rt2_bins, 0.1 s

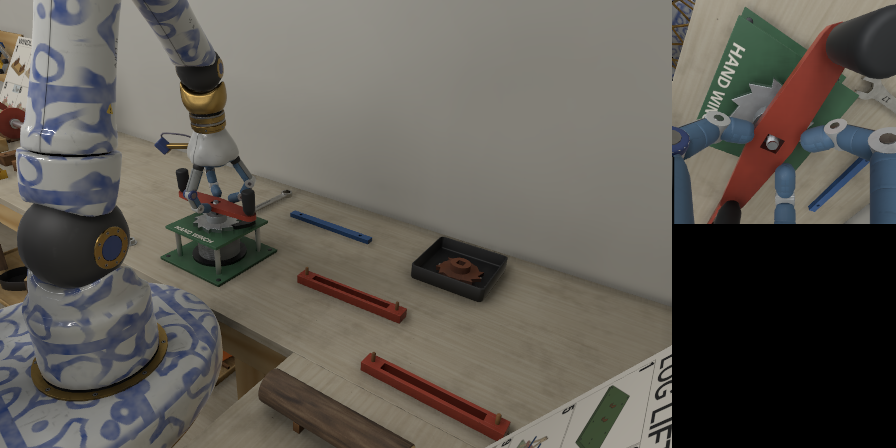R 376 208 111, 9 2 -100, 97 21 9, 38, tips 0 -35 134, 20 12 132, -19 12 131. Base. Camera -86 -556 517, 63 63 -46, 71 -70 3

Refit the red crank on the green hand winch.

0 128 128 126 128 128 128 213 128 128 128 128 128 128 128 128 128 128 128 128
